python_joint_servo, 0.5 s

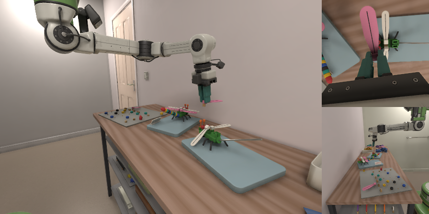R joints -4 86 89 77 -76 -86 112, 814 -333 208, 18 -1 -98, -9 -100 -1, 15. Torso joints 517. Base. Camera 306 -750 325, 54 81 -23, 83 -55 -1
arm.servo_j([-0.076, 1.503, 1.559, 1.349, -1.333, -1.506, 1.953])
arm.gripper.move(0.015)
torso.move(0.517)
base.move(0.000, 0.000, 0.000)

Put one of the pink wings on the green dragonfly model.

arm.servo_j([0.128, 1.434, 1.599, 1.104, -1.279, -1.388, 2.070])
arm.gripper.move(0.011)
torso.move(0.515)
